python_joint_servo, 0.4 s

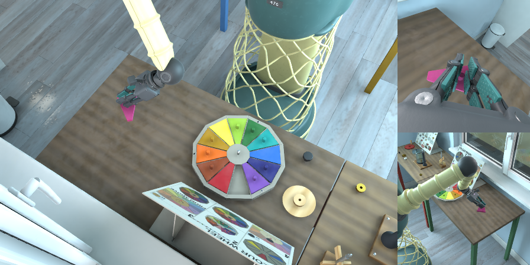R joints 125 23 27 119 66 75 151, 724 -299 914, 42 -64 -64, -85 -53 -2, 13. Torso joints 640. Camera 1171 336 1977, -39 -28 -88, -53 85 -4
arm.servo_j([2.188, 0.405, 0.470, 2.069, 1.150, 1.317, 2.635])
arm.gripper.move(0.013)
torso.move(0.640)

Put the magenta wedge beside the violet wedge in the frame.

arm.servo_j([2.202, 0.387, 0.473, 2.148, 0.933, 1.227, 2.579])
arm.gripper.move(0.000)
